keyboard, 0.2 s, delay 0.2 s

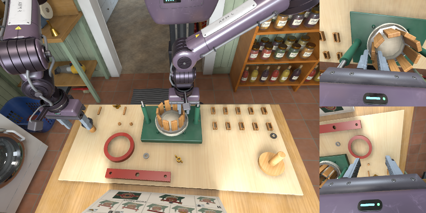R -337 485 312, 0 100 0, -99 0 11, 65. L 36 599 427, 0 100 0, -100 0 8, 22. Base. Camera 728, -9 79 61, 99 11 0

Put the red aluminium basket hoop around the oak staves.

R> d14 f18 w3 L> r30
